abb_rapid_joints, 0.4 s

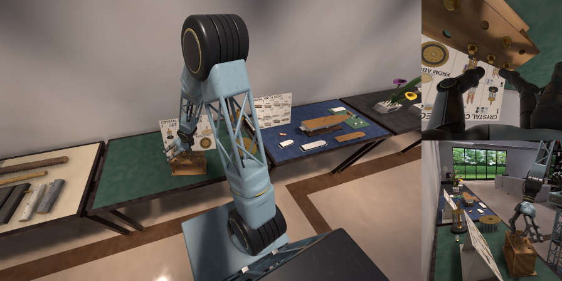R joints -6 29 5 129 -34 -1 -57, 647 122 201, 37 11 -92, -20 98 4, 29, tips 0 -27 176, 30 125 156, 0 25 178, -30 125 157. Torso joints 663. Base. Head -22 48. Camera 14 175 963, 62 -25 -74, -38 -93 0
MoveAbsJ [-6.2,29.2,4.9,129.0,-34.2,-0.8,-57.0], vmax, fine, tool0;
g_MoveTo 29.3;
Set_thumb [0.0,-27.3,175.6];
Set_index [30.3,125.1,156.5];
Set_middle [0.0,25.3,178.3];
Set_ring [-30.3,124.6,157.1];
Set_torso [662.9];
Set_base [0.0,0.0,0.0];
Set_head [-22.1,48.0];

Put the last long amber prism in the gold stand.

MoveAbsJ [-8.6,30.8,2.1,129.1,-33.8,-3.0,-56.9], vmax, fine, tool0;
g_MoveTo 29.4;
Set_thumb [0.0,-27.5,175.6];
Set_index [30.3,126.0,156.0];
Set_middle [0.0,24.9,178.2];
Set_ring [-30.3,124.9,156.9];
